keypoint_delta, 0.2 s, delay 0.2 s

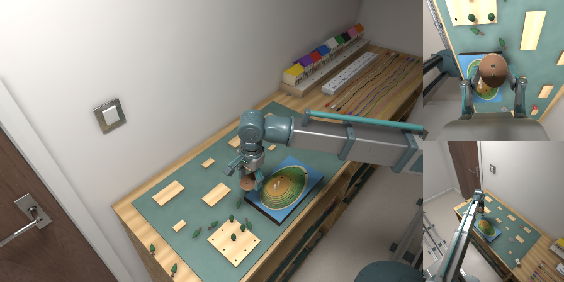R 76 711 575, 1 100 -1, -69 1 73, 55. Base. Camera 1696, -5 68 74, 100 7 0

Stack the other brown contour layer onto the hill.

R596532528492501509506499495 B500500500
